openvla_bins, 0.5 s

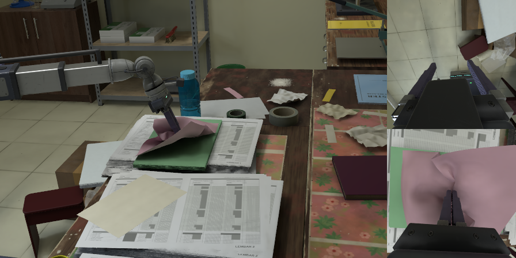R -46 14 1537, 43 85 31, -21 43 -88, 2. L -909 -226 2225, 6 90 42, 97 4 -24, 80. Camera 744, -7 -90 -42

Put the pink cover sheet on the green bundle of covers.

129 132 129 128 128 128 0 129 132 130 128 128 128 255
